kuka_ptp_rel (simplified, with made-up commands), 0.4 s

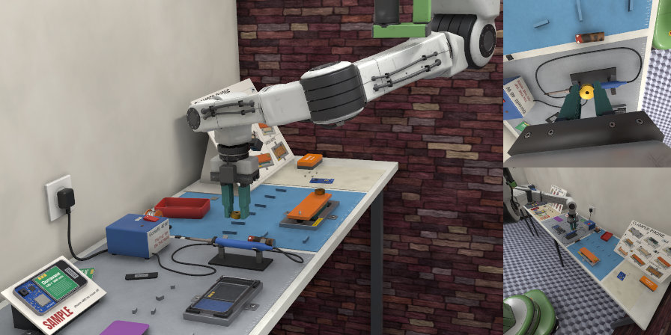R joints -66 83 103 94 -82 -78 -119, 777 142 929, 0 1 -100, -100 1 0, 26. Torso joints 483. Base. Camera 190 1523 1448, 35 -90 -27, -93 -36 -4

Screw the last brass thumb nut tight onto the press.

PTP_REL {A1 6.21, A2 -1.19, A3 0.45, A4 9.58, A5 2.89, A6 -1.58, A7 -15.61}
GRIP(0.0)
SET_torso({t1 1.9})
